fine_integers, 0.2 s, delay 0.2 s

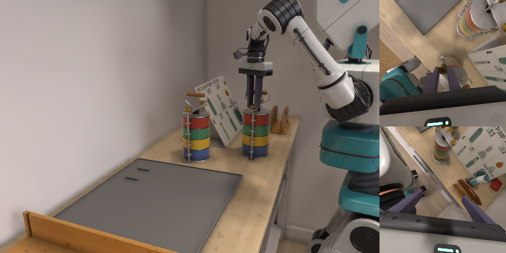R 198 -265 1198, 34 20 -92, 78 -61 15, 128. L 391 80 1089, 0 0 -100, 94 -35 0, 24. Base. Camera -53 1204 1376, 53 -80 -30, -84 -55 -2
19777,-26467,119805,-27211,-13734,-6229,12800,39147,7980,108939,-25759,-17928,-19,2449,0,0,0

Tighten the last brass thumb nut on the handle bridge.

19781,-26468,119805,-27211,-13734,-6229,12800,39118,7952,108936,-30187,-8606,77,0,-4,0,0
